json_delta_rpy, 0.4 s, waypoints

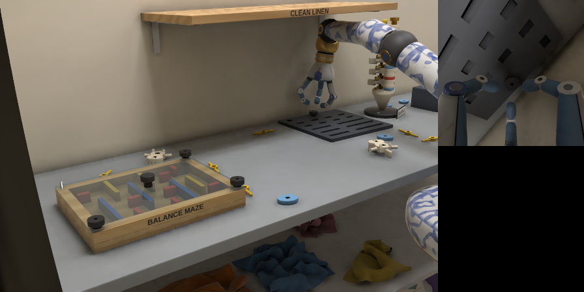R 703 -33 48, 9 12 -99, 98 15 11, 42, tips 0 -29 132, 25 15 133, -25 15 133. Base. Camera -461 1063 433, 81 -49 -32, -53 -85 -3

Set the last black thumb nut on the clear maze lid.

{"arm": {"position": {"x": 4.7, "y": 0.8, "z": -4.2}, "rotation": {"roll": -6.7, "pitch": 0.8, "yaw": 2.6}, "grip": 0.30, "thumb": {"thumb_x": 0.0, "thumb_y": -0.1, "thumb_z": -0.8}, "index": {"index_x": 0.8, "index_y": 0.1, "index_z": -0.2}, "middle": {"middle_x": -0.1, "middle_y": -0.2, "middle_z": -0.4}}, "base": {"forward": 0.0, "left": -0.2, "turn_left": 0.0}}
